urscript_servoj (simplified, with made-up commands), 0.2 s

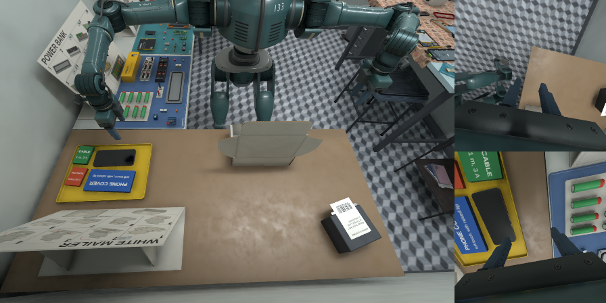R joints 102 80 -111 84 -87 81 -90, 415 -535 90, -1 0 -100, -100 -5 1, 81. L joints 107 79 -95 116 -81 99 -53, 368 363 202, 0 -2 -100, 100 -1 0, 38. Torso joints 362. Base. Camera 909 -162 726, -51 5 -86, 4 100 4
right: servoj([1.7749, 1.3952, -1.9439, 1.4576, -1.5164, 1.4163, -1.5692])
right: rq_move(68)
left: servoj([1.8752, 1.3812, -1.6629, 2.0288, -1.4131, 1.7247, -0.9239])
left: rq_move(168)
set_torso([0.362])
set_base([0.000, 0.000, 0.0000])

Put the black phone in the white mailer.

right: servoj([1.7741, 1.3931, -1.9441, 1.4554, -1.5154, 1.4165, -1.5698])
left: servoj([1.8739, 1.3808, -1.6631, 2.0274, -1.4149, 1.7207, -0.9252])
set_base([0.035, -0.012, 0.0000])
